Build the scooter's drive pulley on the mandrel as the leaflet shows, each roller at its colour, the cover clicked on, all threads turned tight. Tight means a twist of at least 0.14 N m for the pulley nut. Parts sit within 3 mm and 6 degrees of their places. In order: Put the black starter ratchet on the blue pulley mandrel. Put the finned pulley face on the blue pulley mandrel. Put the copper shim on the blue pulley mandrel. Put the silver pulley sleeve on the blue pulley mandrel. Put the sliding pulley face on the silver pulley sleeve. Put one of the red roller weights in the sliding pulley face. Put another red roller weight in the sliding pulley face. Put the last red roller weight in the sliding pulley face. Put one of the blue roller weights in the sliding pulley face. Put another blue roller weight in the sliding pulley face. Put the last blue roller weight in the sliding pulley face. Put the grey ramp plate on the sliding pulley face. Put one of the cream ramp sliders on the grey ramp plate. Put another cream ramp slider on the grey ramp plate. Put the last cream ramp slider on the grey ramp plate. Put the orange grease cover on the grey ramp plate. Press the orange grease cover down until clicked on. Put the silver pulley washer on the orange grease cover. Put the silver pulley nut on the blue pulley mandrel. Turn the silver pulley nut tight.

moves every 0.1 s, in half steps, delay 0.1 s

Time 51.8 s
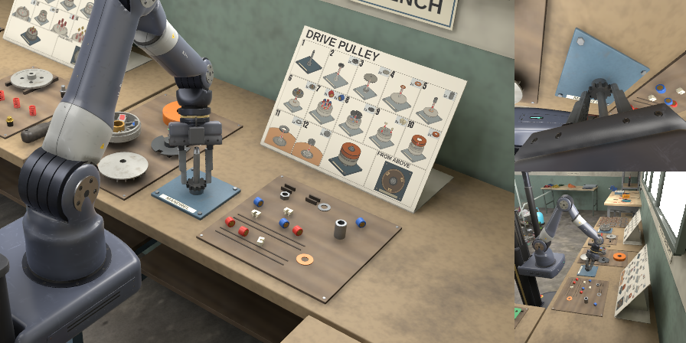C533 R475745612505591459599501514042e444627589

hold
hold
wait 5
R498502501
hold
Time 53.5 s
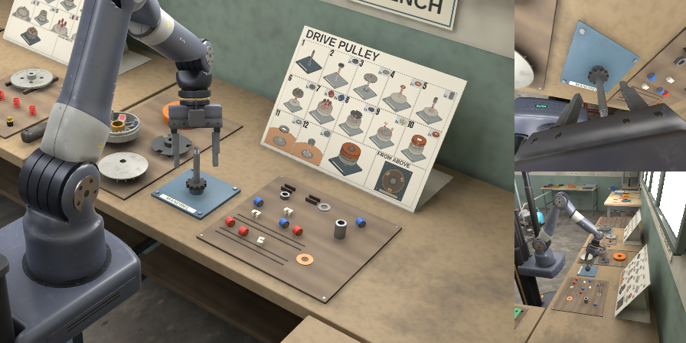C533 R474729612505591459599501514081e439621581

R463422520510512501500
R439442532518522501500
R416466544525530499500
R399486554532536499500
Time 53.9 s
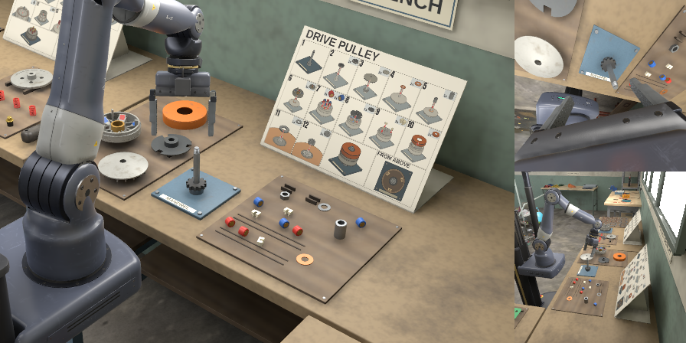C533 R465717617501595468600500502110e433617573

R389498557534540497500
R396512555533538495500
R411526549529532494500
R438544534520522495500
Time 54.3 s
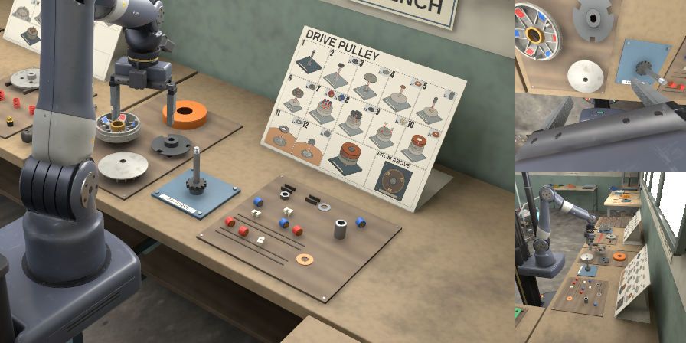C533 R441718630499600494596500473110e424613565

R458558521513514498500
R480570511
R493572504502502501500
R496562501
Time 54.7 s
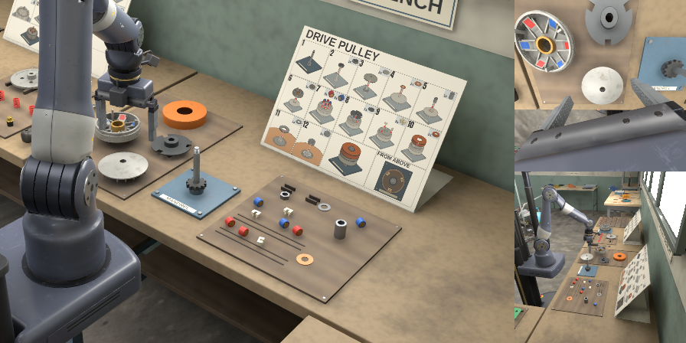C533 R436730633500600500594500466110e423615570

R498544501
R498530499
R500518500
hold
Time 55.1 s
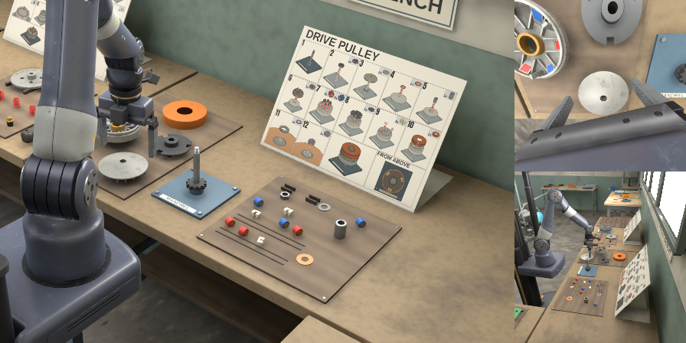C533 R436739633500600500594500466110e425618578

R498502501
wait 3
R498514501
R497528503
R496534501
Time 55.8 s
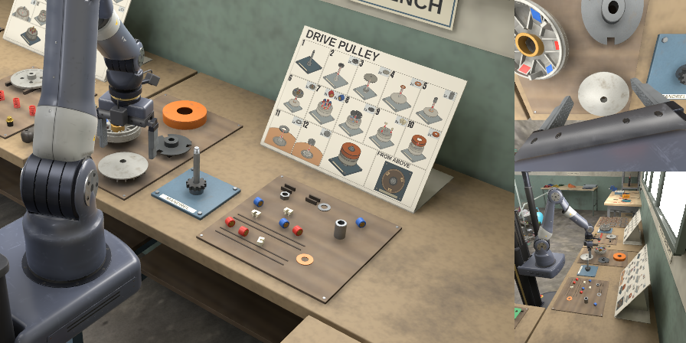C533 R435741633499600500594500466110e425619580

R495530494
R492520483
R490508476
R489500480501500498500
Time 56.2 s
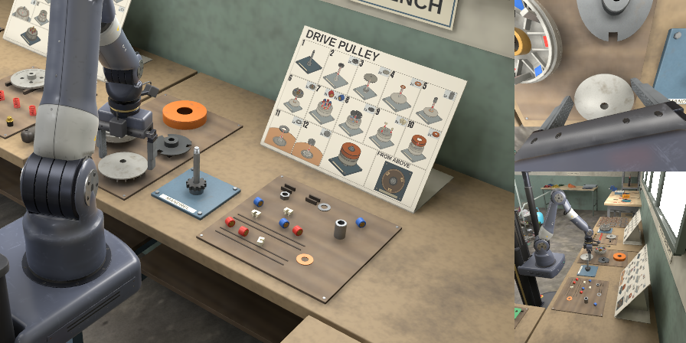C533 R434746631500600500594500466110e425619582

R492500485
R494500492
hold
hold
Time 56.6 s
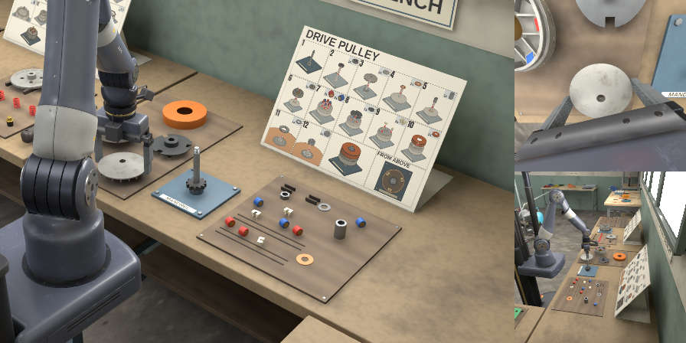C533 R433746628500600500594500466110e424619580

R498502501500500500490
hold
hold
hold
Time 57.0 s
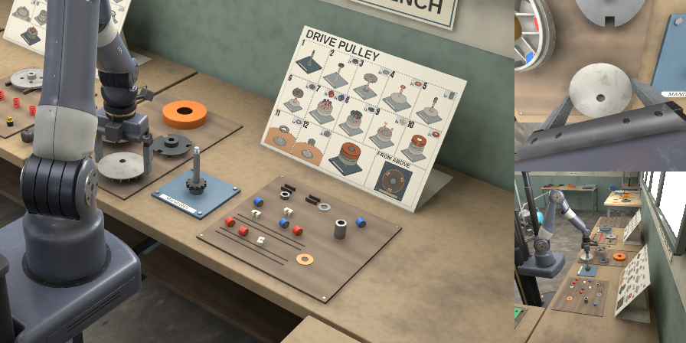C533 R433746628500600500594500466109e424619580

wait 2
R498496501
R498490501
R498472501
R502454501
R514434496500502500500
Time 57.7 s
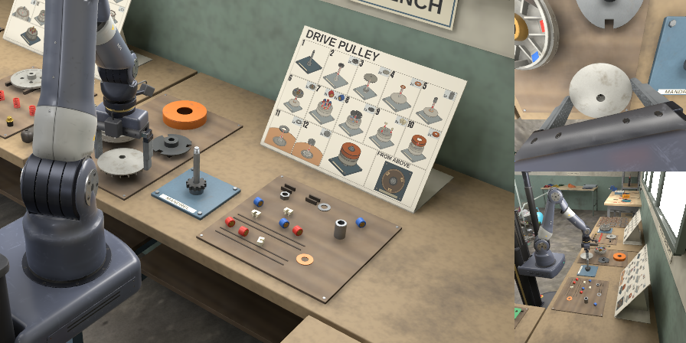C533 R434740628500600500594500466109e424616575

R528418489500504500500
R554414480500506500500
R579418471500508500500
R603436461498512499500
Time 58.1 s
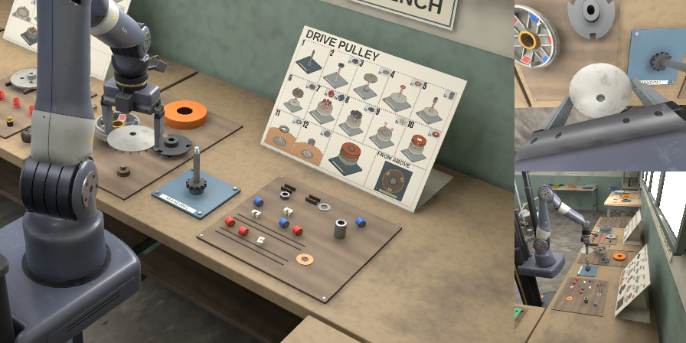C533 R445722623500600501593501462109e424612560

R615454456498514499500
R608476459498512499500
R596490465499510498500
R572498473499508498500
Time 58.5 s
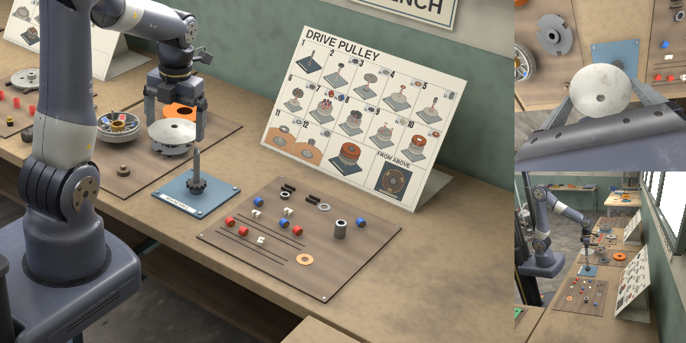C533 R466716615499600500589501455109e426612556

R547502482499506498500
R523506492
R507508498
R500510500
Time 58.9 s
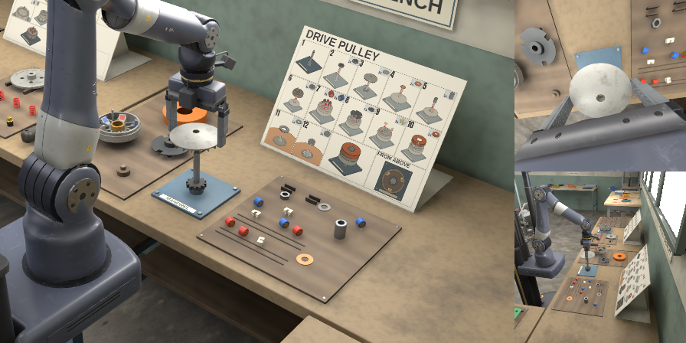C533 R475717612500600500588499452109e430612558

R498512501
R498512501
R498510499
R498506499
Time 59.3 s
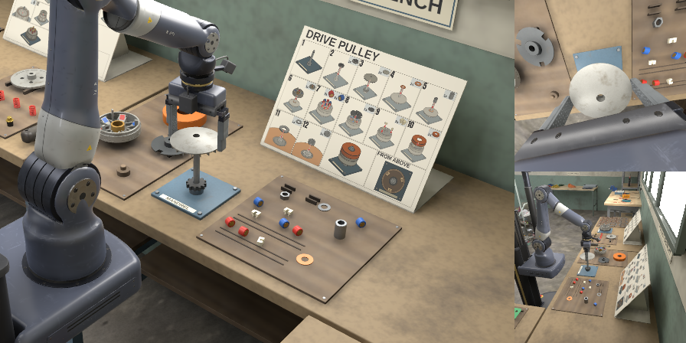C533 R475719612501600500588499452109e430613559

hold
R498500501
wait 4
R500508500
R500516500
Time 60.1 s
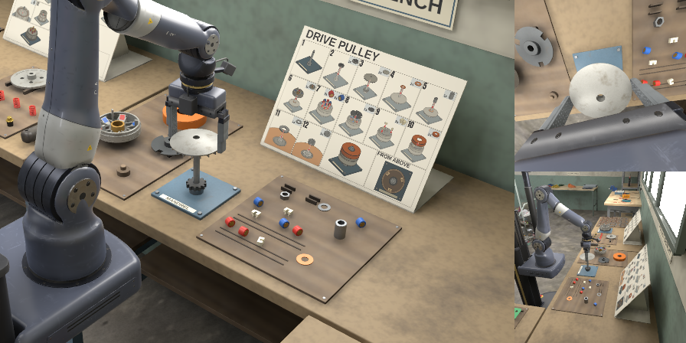C533 R475720612501600500588499452109e431613559

R500520500
R498520501
R498526501
R498534501
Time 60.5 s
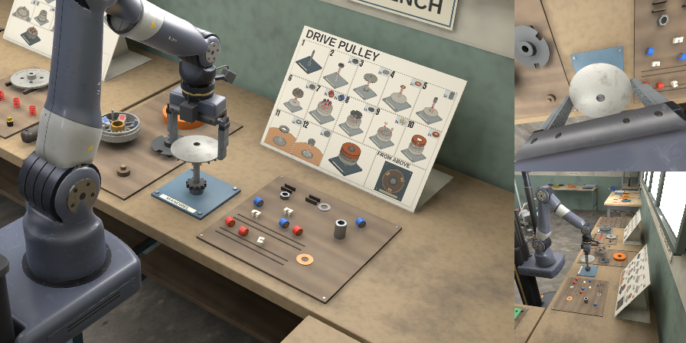C533 R475725612501600500588499452109e433614562

R498550499
R498564499
R498558501
R498546499
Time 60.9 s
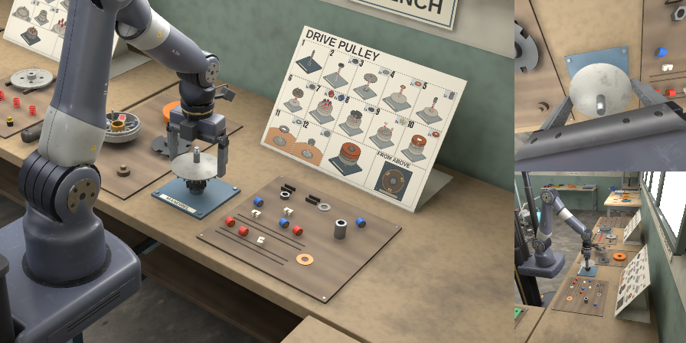C533 R476736612501600500588499452109e437616567

R498532499
R498520501
R498508501
hold
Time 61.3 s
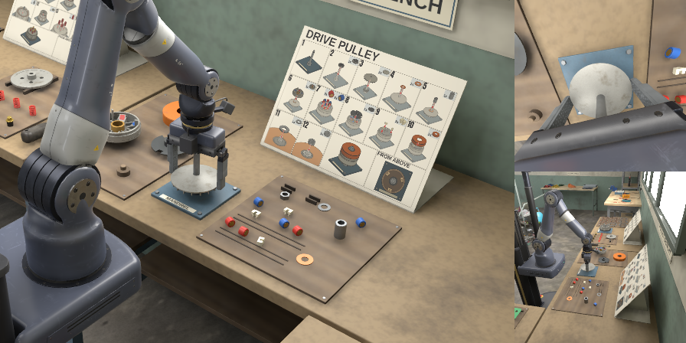C533 R475743612500600500588499452109e441618572

hold
R498500501
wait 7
R498500501500500500510
hold
hold
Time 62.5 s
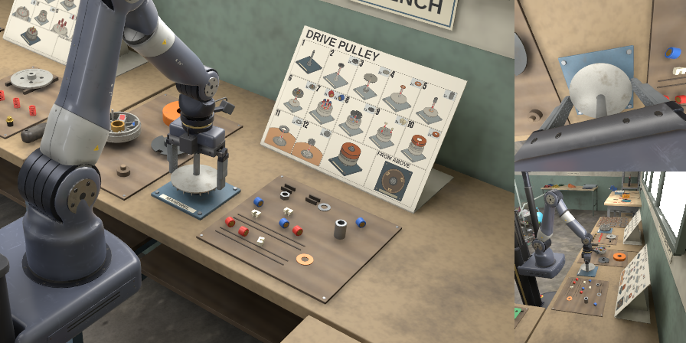C533 R475743612501600500588499452110e441618572

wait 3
R498494499
R498482499
R500454500
R500426500500500500460
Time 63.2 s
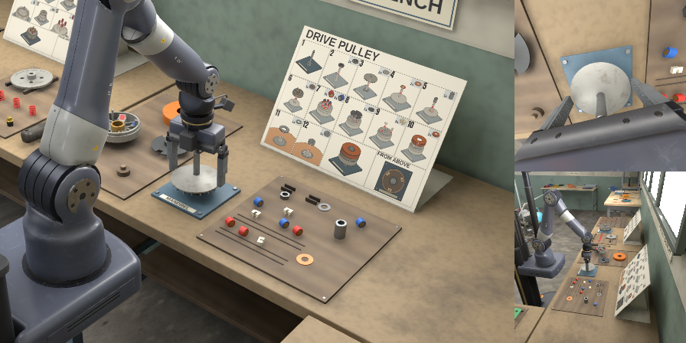C533 R475738612501600500588499452110e439617569

R500404500500502500460
R504398495500502500460
R515418484499500502460
R530444469499500502460
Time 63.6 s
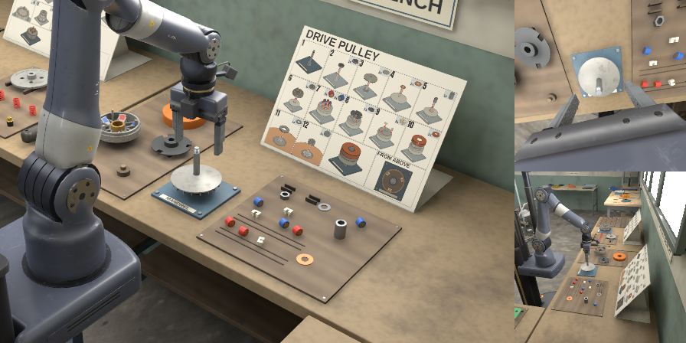C533 R477717610500600500587500451078e430612557

R553472449500502500467
R571490429
R583500416498504499500
R591502408498504499500
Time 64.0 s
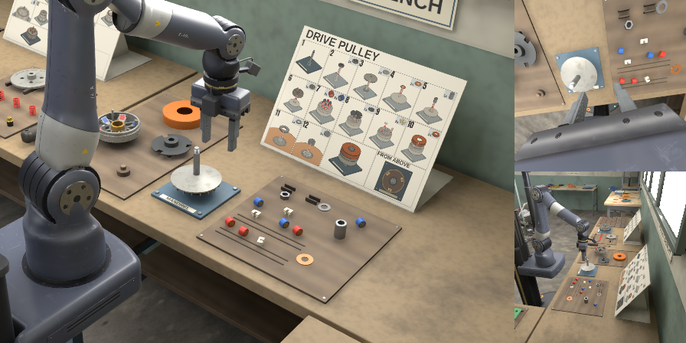C533 R492713596500600500586500449045e432612553

R595502405500504500500
R595502405500504500500
R595502403
R595504405498504499500
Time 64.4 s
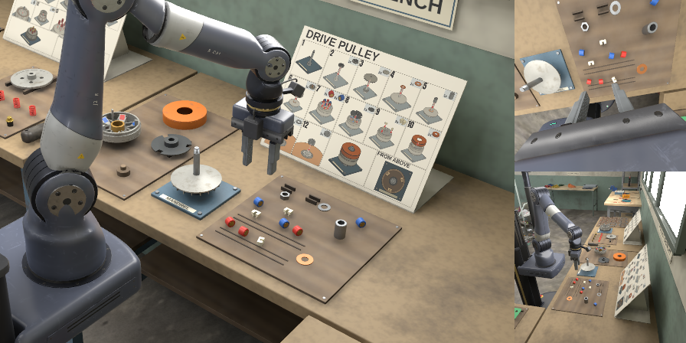C533 R513713575499600501585501447045e442614551

R586512413
R574522426499502498500
R556546445499502498500
R535574465
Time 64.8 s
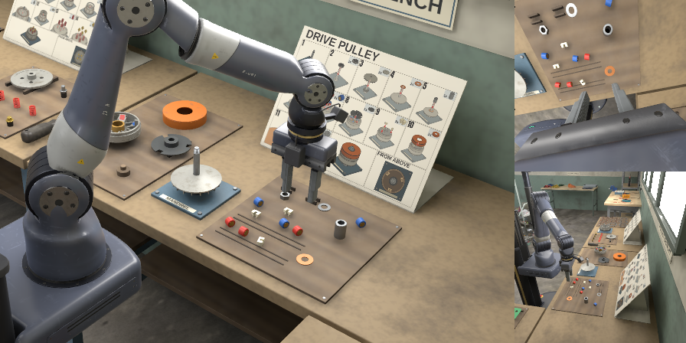C533 R529718558500600501584501445045e455619548

R518598482
R504606495
R499596502
R498578501
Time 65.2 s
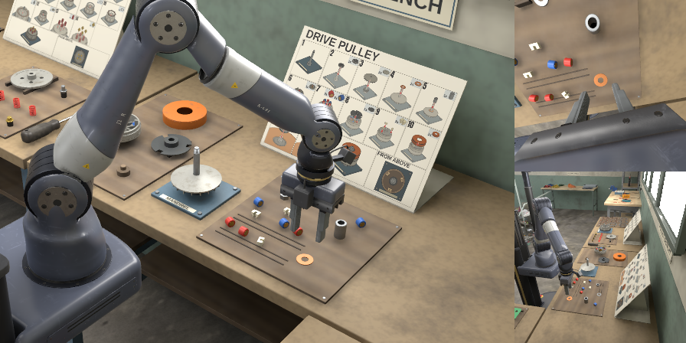C533 R532740556500600500584500445045e468625549

R498550501
R498524501
R498508501
hold
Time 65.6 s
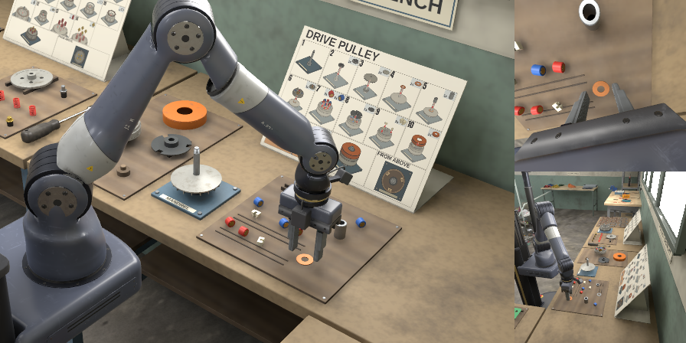C533 R532747556500600500584500445045e472628550

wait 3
R500502500
R498506499
R498510499
R498512499
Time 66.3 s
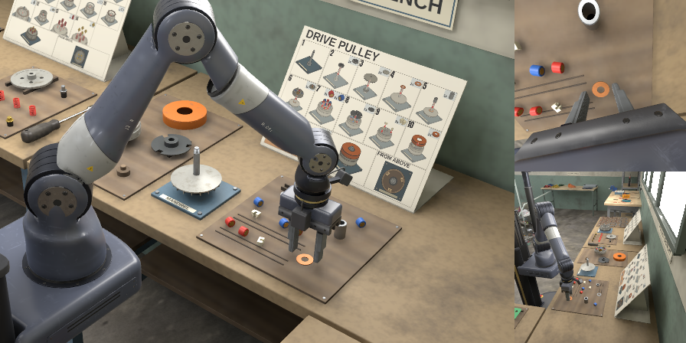C533 R531748556500600500584500445045e472629550

R499512498
R498510499
R498510501
R498510501
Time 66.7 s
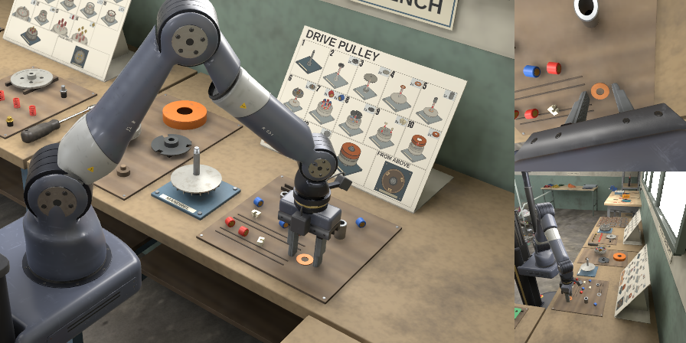C533 R532750556500600500584500445045e474630550

R498500501
hold
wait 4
R498500499500500500482
hold
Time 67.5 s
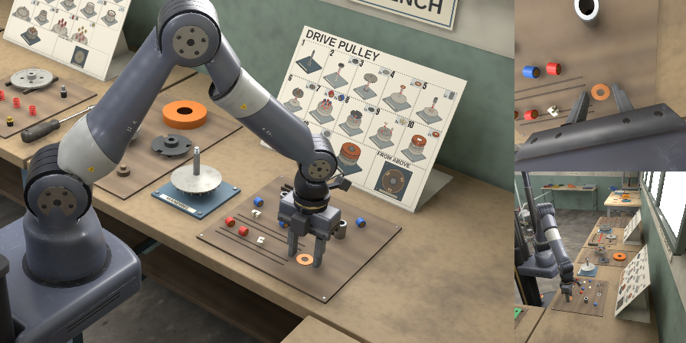C533 R532750556500600500584500445045e474630550

hold
hold
hold
hold
R499492502
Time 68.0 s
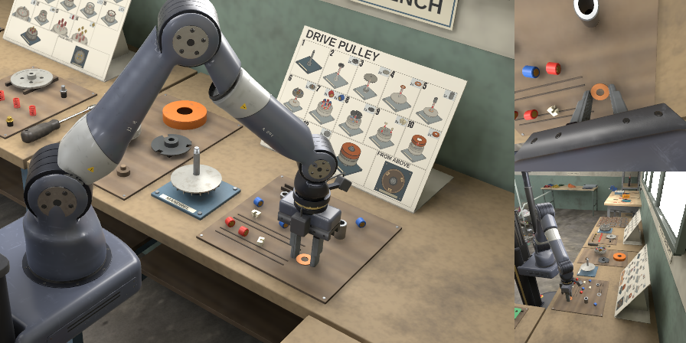C533 R532750556500600500584500445033e474630550

R498480501500502500490
R495454503
R491426510500500500500
R476402524
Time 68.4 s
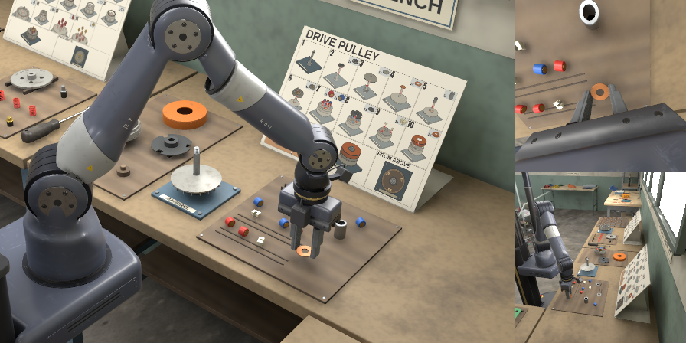C533 R531740557500600500583500445033e467625549

R459392540
R436400561
R420424575
R408452588
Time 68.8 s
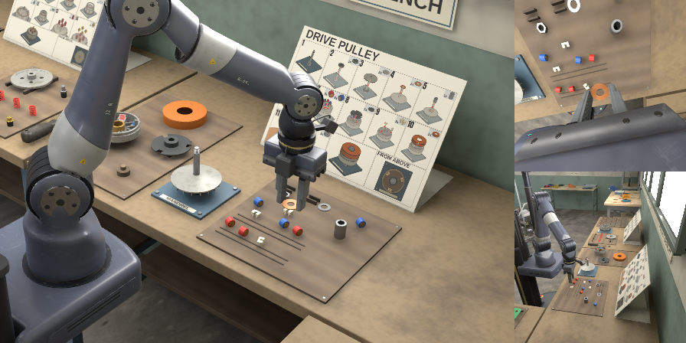C533 R518720569501600500583499445033e448616551

R405480591
R403494597
R404500595
R402502594
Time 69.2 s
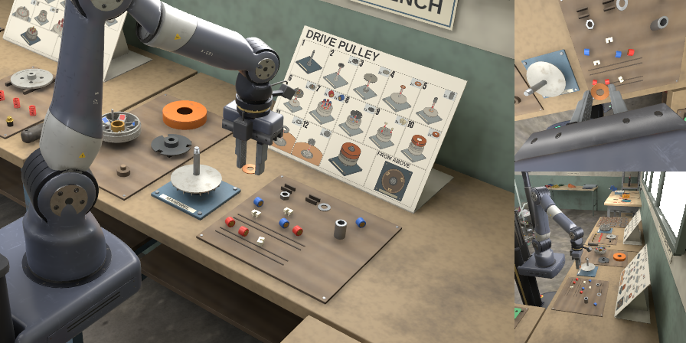C533 R498716589500600500583500445033e436613554

R405502591
R413502585
R427502572
R447502553
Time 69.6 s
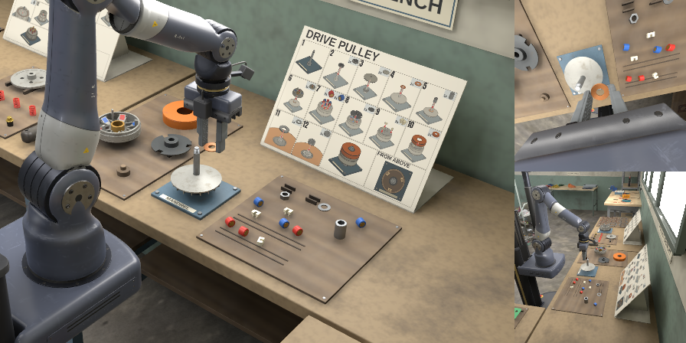C533 R480716606500600500583500445033e430612556

R465504535
R482504518
R494504507
R498510501
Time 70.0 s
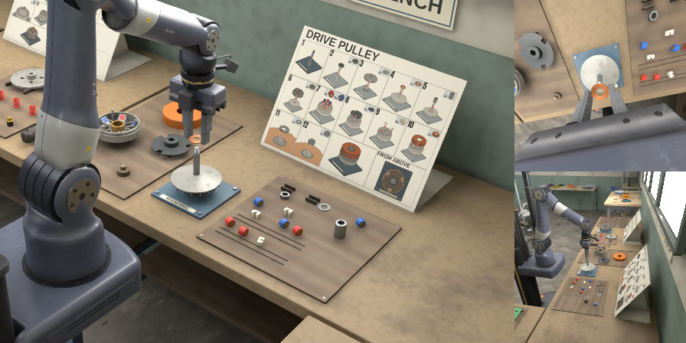C533 R475717611500600500583501445033e430612557

R498518501
R498516501
R498512499
hold
